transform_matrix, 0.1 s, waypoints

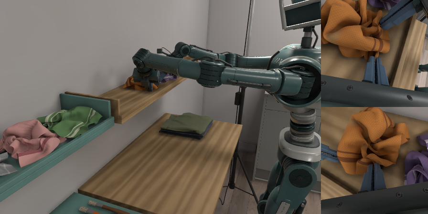R 661 70 1177, 50 39 -78, 61 -79 -1, 3. L 648 174 1176, 15 -62 -77, -97 -23 0, 3. Base. Camera 121 1249 1509, 38 -86 -33, -91 -40 1
right matrix: 0.617 0.611 0.496 0.661 0.470 -0.792 0.389 0.070 0.631 -0.007 -0.776 1.177; gripper: 0.003
left matrix: 0.175 -0.973 0.148 0.648 -0.750 -0.229 -0.621 0.174 0.638 -0.002 -0.770 1.176; gripper: 0.003
base: 0.000 0.000 0.000

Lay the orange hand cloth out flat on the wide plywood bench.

right matrix: 0.623 0.611 0.488 0.663 0.473 -0.792 0.387 0.070 0.623 -0.010 -0.782 1.172; gripper: 0.005
left matrix: 0.177 -0.972 0.155 0.651 -0.750 -0.236 -0.618 0.175 0.637 -0.007 -0.771 1.170; gripper: 0.002
